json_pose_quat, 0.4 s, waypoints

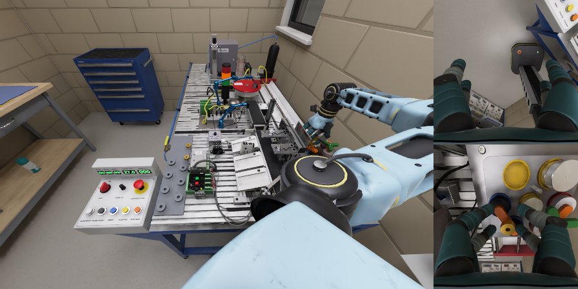R 135 -692 116, 0 0 -100, -70 -72 0, 31, tips 19 -24 131, 19 24 131, -19 23 131, -19 -24 131. L 379 300 304, 0 0 -100, 0 -100 0, 112, tips 19 66 131, 19 -66 131, -19 -66 131, -19 66 131. Base. Head -46 46. Camera 108 -59 570, 49 -50 -72, -72 -70 0
{"right": {"position": [0.135, -0.692, 0.116], "rotation": [0.001, -0.927, 0.376, 0.002], "gripper": 0.031, "thumb": [0.019, -0.024, 0.131], "index": [0.019, 0.024, 0.131], "middle": [-0.019, 0.023, 0.131], "ring": [-0.019, -0.024, 0.131]}, "left": {"position": [0.379, 0.300, 0.304], "rotation": [0.001, -1.000, 0.000, 0.001], "gripper": 0.112, "thumb": [0.019, 0.066, 0.131], "index": [0.019, -0.066, 0.131], "middle": [-0.019, -0.066, 0.131], "ring": [-0.019, 0.066, 0.131]}, "base": [0.000, 0.000, 0.000], "head": [-0.799, 0.800]}

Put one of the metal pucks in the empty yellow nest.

{"right": {"position": [0.134, -0.703, 0.138], "rotation": [0.001, -0.904, 0.428, 0.002], "gripper": 0.029, "thumb": [0.019, -0.023, 0.131], "index": [0.019, 0.023, 0.131], "middle": [-0.019, 0.024, 0.131], "ring": [-0.019, -0.023, 0.131]}}
